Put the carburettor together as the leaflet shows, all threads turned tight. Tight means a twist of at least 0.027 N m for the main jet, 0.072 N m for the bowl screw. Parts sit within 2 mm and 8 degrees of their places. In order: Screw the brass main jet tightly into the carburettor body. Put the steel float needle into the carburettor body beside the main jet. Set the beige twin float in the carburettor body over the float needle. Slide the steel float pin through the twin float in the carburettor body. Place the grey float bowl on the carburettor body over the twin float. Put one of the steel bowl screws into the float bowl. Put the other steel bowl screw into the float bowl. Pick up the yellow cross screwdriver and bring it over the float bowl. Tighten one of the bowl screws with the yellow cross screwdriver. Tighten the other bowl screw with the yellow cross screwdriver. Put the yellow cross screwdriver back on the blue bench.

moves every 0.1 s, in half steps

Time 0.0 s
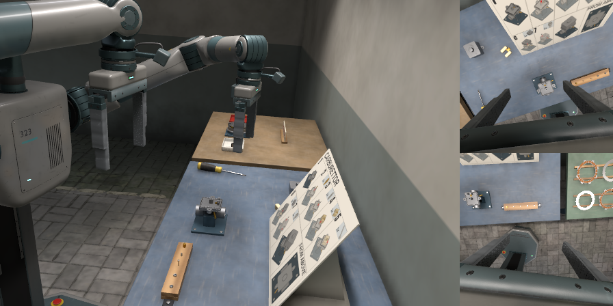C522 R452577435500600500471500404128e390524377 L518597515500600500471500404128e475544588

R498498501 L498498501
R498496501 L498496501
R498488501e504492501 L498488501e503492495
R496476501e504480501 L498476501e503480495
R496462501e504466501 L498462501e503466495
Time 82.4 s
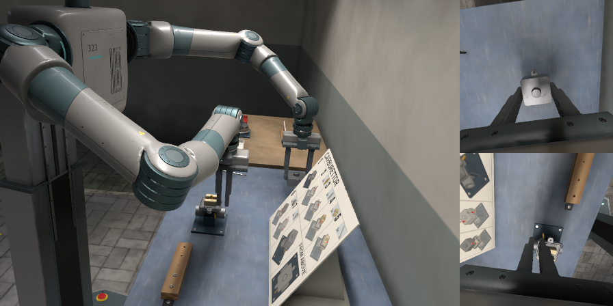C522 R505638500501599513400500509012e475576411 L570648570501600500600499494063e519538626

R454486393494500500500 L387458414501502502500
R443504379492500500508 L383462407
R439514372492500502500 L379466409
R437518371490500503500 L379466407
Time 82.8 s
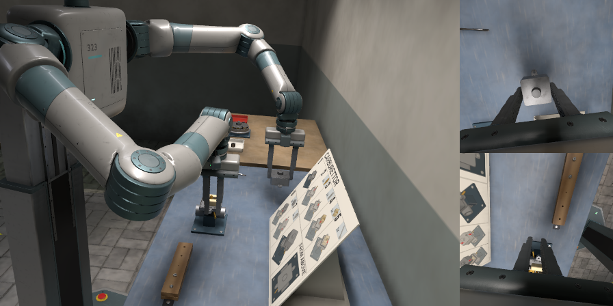C522 R498637485501599510400501509020e465573396 L554642558500600500600500493063e519534624

R435520371490500503500 L379466407e520482456
R435520371490500501500 L379466407e524486447
R434522369490500501500 L381468408498502501500e526486434
R437522371492500500500 L381466408
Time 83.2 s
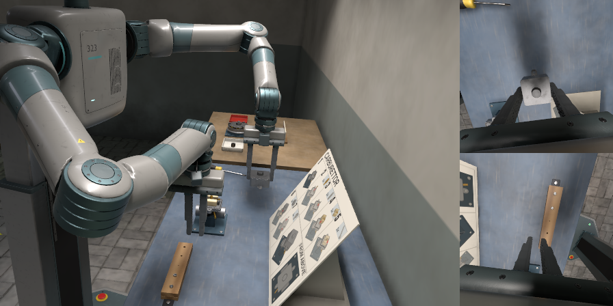C522 R487641462501600505400500509020e451572381 L533636541500600500600500493063e523531617

R441524380492500500500 L381466408
R448530394492500502500e412482441 L379468409
R462540428 L379468409
R477546459496500501500 L382470410
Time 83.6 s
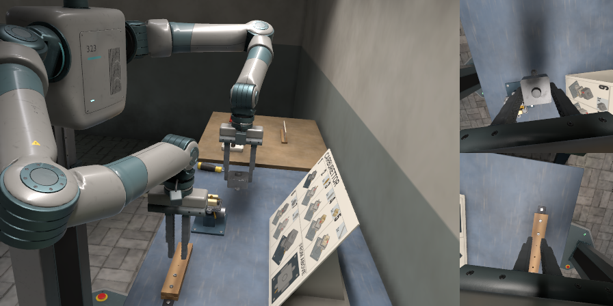C522 R479646444500600501400500509020e436569371 L514631526501600500600499493063e527529603

R490536482 L390476418e522496383
L404488428501502502500e516504393
Re500502500 L433510451e510516420
L459528473
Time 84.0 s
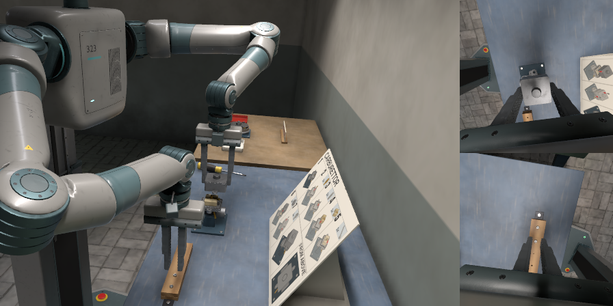C522 R477651441500600500400500509020e433571370 L498629514500600500600500492063e530530586

R499496502 L482526489
L491518498
hold
hold
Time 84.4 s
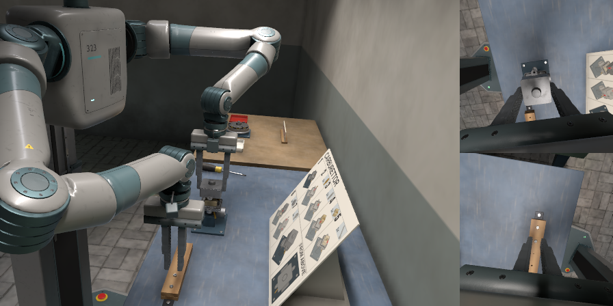C522 R477651442500600500400500509020e433570370 L496633512500600500600500492063e531533583

hold
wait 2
R499498504 L499500504
hold
L499500504
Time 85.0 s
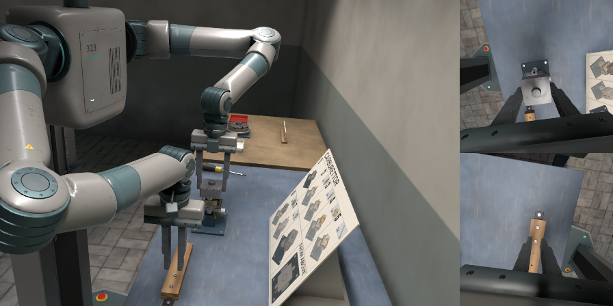C522 R478651442500600500400500509020e434571370 L496633513500600500600500492063e531533583

hold
hold
hold
L499510502
L498522501499500498500
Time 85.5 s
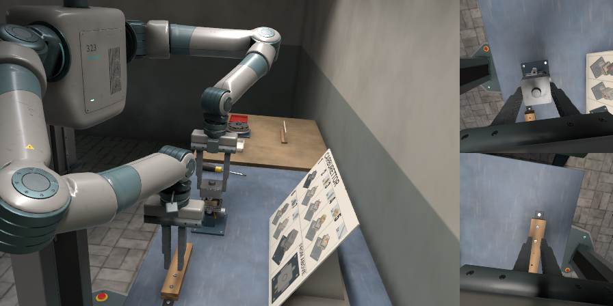C522 R478651442500600500400500509020e434571370 L496634513500600500600500492063e531534583

L498532501
L498534501
L499530502
L499524502
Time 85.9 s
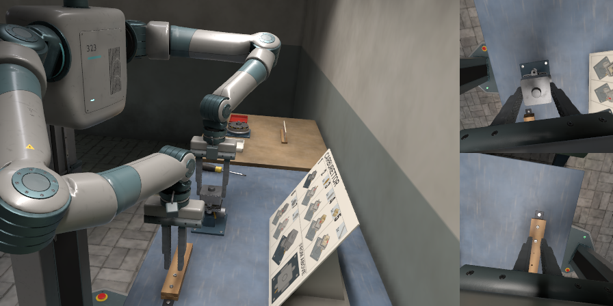C522 R478651442500600500400500509020e434571370 L496639513500600500600500492063e531538582

L499518502
L499514502
hold
hold
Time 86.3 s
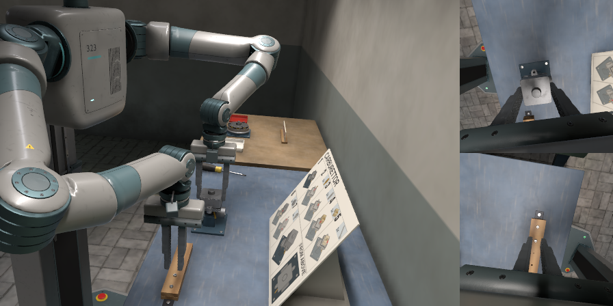C522 R477651442500600500400500509020e434571370 L496641513500600500600500492063e531540583

R501498502
hold
hold
hold
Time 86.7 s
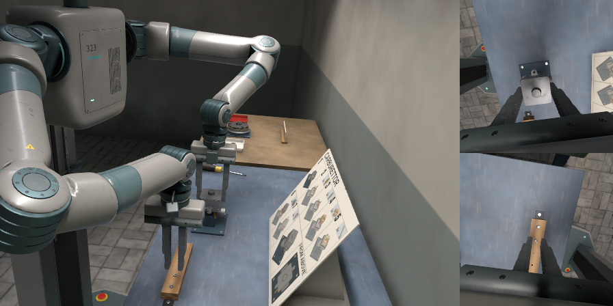C522 R478651442500600500400500509020e434571370 L496642513500600500600500492063e531540582

R499516502 L499500502498500501516
R499534502500500500496
R499544502
R499540502 L498494501
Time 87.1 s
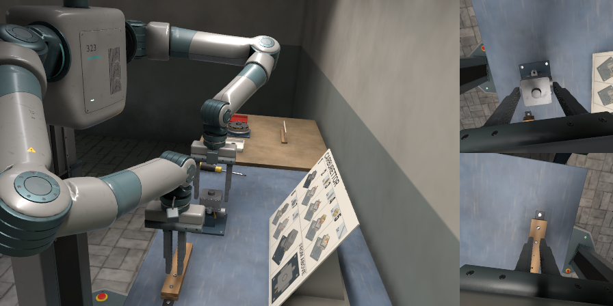C522 R478655442500600500400500509016e434573371 L497642513500600500600500492079e531540583

R498528501 L498472501
R498514501 L497450505499498498500e501458502
L497438520499492498500e498450521
R497500503500500500484 L498440542500484500500
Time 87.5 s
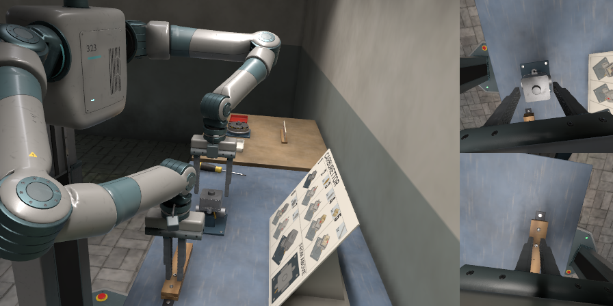C522 R478658442500600500400500509016e433575372 L496637513500600499600500492079e531535584

L497458576500470500500
L496478607501456502476
L497494630500446500500e469504641
L494502643500440500500e456506655
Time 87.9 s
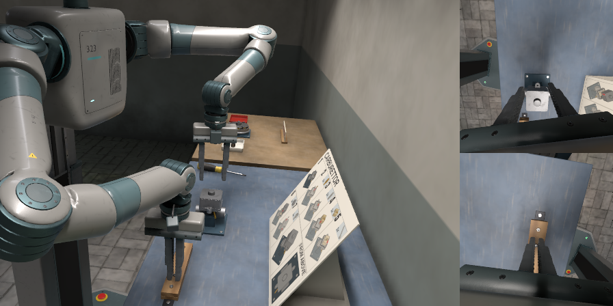C522 R478659442500600500400500509008e433575372 L496631525500600499600500510058e528533601

L494504648502438499500
L494504648502438501500
L494504648502438501500
L496504647500440500500
